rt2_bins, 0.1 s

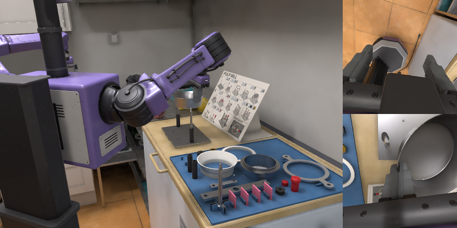R 597 -254 213, 11 15 -98, 57 80 18, 4. L 470 380 292, 0 1 -100, 70 -71 0, 94. Base. Camera -587 -645 567, 87 38 -32, 39 -92 -5

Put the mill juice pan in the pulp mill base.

0 131 131 110 128 126 136 255 128 128 128 128 128 128 0 128 128 128
